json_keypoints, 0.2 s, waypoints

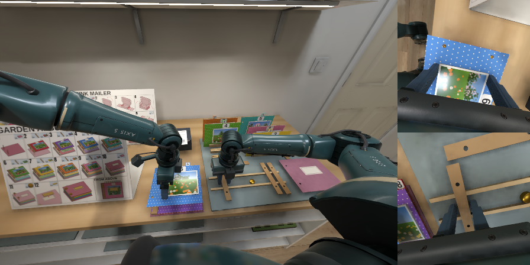R 369 -233 27, 0 -1 -100, -24 -97 1, 28. L 406 -14 82, 6 15 -99, 96 -27 1, 94. Base. Camera 111 -29 512, 75 -27 -61, -34 -94 0
{"right": {"points": [369.0, -232.1, 147.4, 374.3, -209.5, 27.2, 363.0, -256.2, 27.6]}, "left": {"points": [398.8, -32.1, 200.1, 460.5, -29.2, 82.5, 350.9, 2.1, 81.0]}, "base": [0.0, 0.0, 0.000]}

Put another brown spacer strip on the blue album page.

{"right": {"points": [369.0, -232.2, 147.7, 371.1, -223.2, 27.6, 366.3, -242.7, 27.7]}, "left": {"points": [398.6, -32.2, 200.4, 455.5, -28.0, 82.7, 355.4, 0.6, 81.3]}, "base": [0.1, 0.2, 0.000]}
